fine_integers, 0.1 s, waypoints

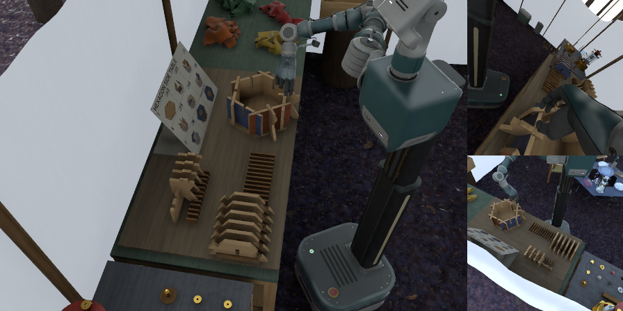R 130 -483 994, 1 3 -100, 50 87 3, 24, tips 15 28 124, 24 67 126, 6 66 126, -10 41 65, -21 40 59. Base. Camera 739 680 2191, -18 -60 -78, -94 34 -4
12955,-48312,99423,8035,30297,514,2357,1515,2767,12434,2399,6656,12594,644,6592,12554,-1011,4084,6543,-2147,3975,5858,0,0,0

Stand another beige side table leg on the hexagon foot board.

21340,-44458,100686,8023,30314,543,2189,1525,2770,12439,2399,6458,12595,644,6493,12554,-1012,3989,6586,-2147,3875,5958,-62,-11,0
